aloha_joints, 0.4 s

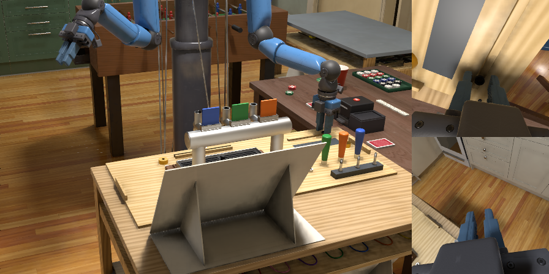R joints 43 -12 139 6 -78 -7, 392 -478 341, 63 -44 -64, -58 -81 0, 16. L joints 37 -1 86 0 -85 -99, 356 422 33, 0 0 -100, -89 -46 0, 28. Torso joints 840. Base. Camera 2126 -322 838, -90 15 -41, 17 99 1
[0.642, -0.015, 1.502, -0.002, -1.489, -1.734, 0.29, 0.759, -0.205, 2.429, 0.110, -1.356, -0.114, 0.17, 0.840, 0.000, 0.000, 0.000]

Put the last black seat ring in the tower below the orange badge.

[0.642, -0.014, 1.495, -0.002, -1.483, -1.733, 0.00, 0.759, -0.205, 2.429, 0.110, -1.356, -0.114, 0.17, 0.840, 0.000, 0.000, 0.000]
